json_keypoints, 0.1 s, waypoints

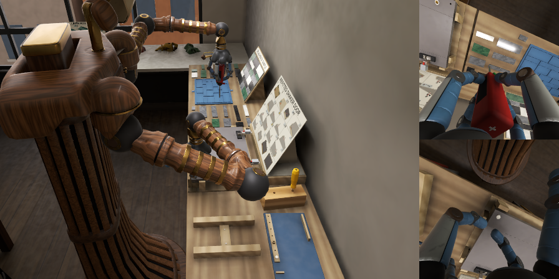R 360 19 108, 0 0 -100, 46 89 0, 19, tips 0 -19 163, 145 0 158, 0 19 163, -145 0 158. L 618 642 290, 0 1 -100, -83 56 1, 35, tips 0 30 176, 26 -1 176, -1 -25 176, -29 1 176. Base. Camera 181 -1121 1097, 17 80 -57, 98 -21 -1
{"right": {"points": [360.1, 19.0, 228.1, 351.0, 1.8, 108.1, 368.9, 36.3, 108.1], "thumb": [0.0, -19.5, 163.0], "index": [145.5, -0.1, 157.7], "middle": [0.1, 19.0, 163.2], "ring": [-145.5, 0.1, 157.7]}, "left": {"points": [618.7, 640.5, 409.7, 595.4, 657.6, 290.0, 641.1, 626.5, 289.5], "thumb": [0.0, 30.1, 175.8], "index": [25.9, -0.8, 175.8], "middle": [-1.5, -24.6, 176.0], "ring": [-28.8, 0.7, 176.1]}, "base": [0.0, 0.0, 0.000]}

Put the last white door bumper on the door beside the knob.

{"right": {"points": [382.3, -25.7, 227.0, 373.0, -43.6, 107.1, 390.7, -8.4, 107.0], "thumb": [0.0, -18.8, 163.0], "index": [144.4, -0.2, 158.7], "middle": [0.1, 19.5, 163.2], "ring": [-144.7, 0.1, 158.7]}, "left": {"points": [618.5, 638.9, 411.5, 600.9, 652.2, 291.8, 635.1, 629.0, 291.3], "thumb": [-1.0, 7.4, 163.1], "index": [-7.1, 1.1, 154.8], "middle": [-1.5, 4.6, 157.9], "ring": [4.2, 0.8, 155.2]}, "base": [-0.1, 0.0, 0.001]}
